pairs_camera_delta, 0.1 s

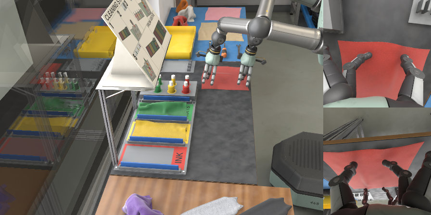R 442 -172 2035, -17 79 59, -15 57 -80, 60, tips 0 -58 145, 23 103 128, 0 20 146, -23 103 128. L 258 -181 2068, -17 79 59, 13 -57 81, 70, tips 0 68 145, 23 -103 128, 0 -20 147, -23 -103 128. Base. Camera 1097, -7 -81 -58

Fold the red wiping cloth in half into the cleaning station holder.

R: position x=+0 y=+4 z=+2 grip=+2 thumb thumb_x=+0 thumb_y=-2 thumb_z=+0 index index_x=+0 index_y=+0 index_z=+0 middle middle_x=+0 middle_y=+0 middle_z=+0 ring ring_x=+0 ring_y=+0 ring_z=+0 | L: position x=+1 y=+4 z=+2 grip=-1 thumb thumb_x=+0 thumb_y=+0 thumb_z=+0 index index_x=+0 index_y=+0 index_z=+0 middle middle_x=+0 middle_y=+0 middle_z=+0 ring ring_x=+0 ring_y=+0 ring_z=+0 | base forward=+0 left=+0 turn_left=+0.0
